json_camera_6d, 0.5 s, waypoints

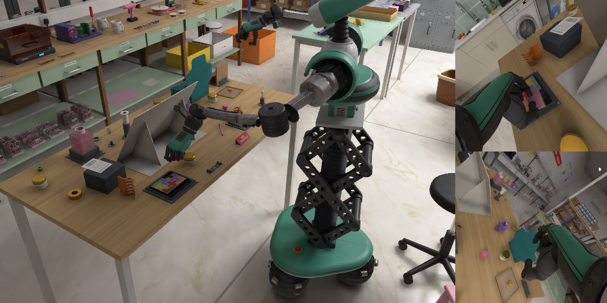R 84 -538 2102, -29 73 62, -94 -12 -31, 24, tips 16 20 106, 17 74 108, 6 43 74, -10 40 66, -22 39 60. L -210 34 1673, -11 77 62, 64 -42 64, 5, tips 18 -33 107, 19 -59 108, 7 -45 63, -10 -42 56, -22 -42 51. Base. Camera 1004, 0 -85 -53
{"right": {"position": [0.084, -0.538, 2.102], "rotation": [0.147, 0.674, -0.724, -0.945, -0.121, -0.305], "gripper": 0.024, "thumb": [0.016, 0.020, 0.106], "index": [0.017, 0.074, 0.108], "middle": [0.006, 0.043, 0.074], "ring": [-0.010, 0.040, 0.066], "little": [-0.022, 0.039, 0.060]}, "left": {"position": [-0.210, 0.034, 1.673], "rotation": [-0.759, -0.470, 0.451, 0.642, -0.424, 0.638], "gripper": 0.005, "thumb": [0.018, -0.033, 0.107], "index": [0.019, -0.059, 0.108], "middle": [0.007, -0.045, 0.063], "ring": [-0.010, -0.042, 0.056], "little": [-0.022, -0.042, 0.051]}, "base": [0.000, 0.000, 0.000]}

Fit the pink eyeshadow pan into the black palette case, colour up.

{"right": {"position": [0.084, -0.539, 2.102], "rotation": [0.147, 0.674, -0.724, -0.945, -0.121, -0.305], "gripper": 0.024, "thumb": [0.016, 0.019, 0.106], "index": [0.017, 0.074, 0.108], "middle": [0.006, 0.043, 0.074], "ring": [-0.010, 0.040, 0.066], "little": [-0.022, 0.039, 0.060]}, "left": {"position": [-0.225, 0.090, 1.683], "rotation": [-0.818, -0.432, 0.380, 0.561, -0.448, 0.696], "gripper": 0.000, "thumb": [0.018, -0.038, 0.103], "index": [0.020, -0.050, 0.104], "middle": [0.007, -0.045, 0.063], "ring": [-0.010, -0.043, 0.056], "little": [-0.021, -0.041, 0.051]}, "base": [0.000, 0.000, 0.000]}
